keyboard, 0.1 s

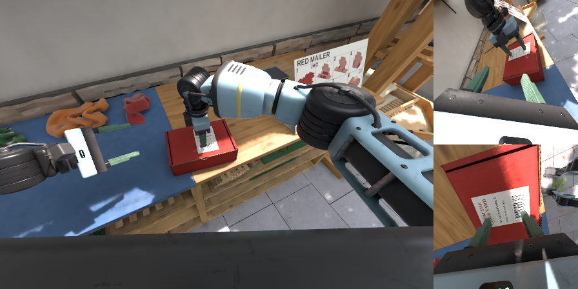R -57 455 374, 0 100 0, 28 0 -96, 64. L -238 352 274, 71 34 61, 18 76 -63, 69. Base. Head -1 53. Camera 558, 0 80 60, 100 0 0

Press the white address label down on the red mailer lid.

R> f6 l1 L> x1
